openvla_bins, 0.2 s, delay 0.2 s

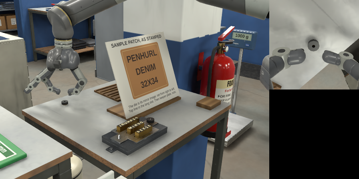R -260 15 1088, -7 93 35, -100 -9 3, 27, tips 0 -26 158, 30 125 157, 0 24 160, -30 124 157. Base. Camera 446, 1 -94 -35

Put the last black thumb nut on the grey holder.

128 130 129 128 128 128 46 128 128 128 128 128 128 128 128 128 128 128 128 128 128 128
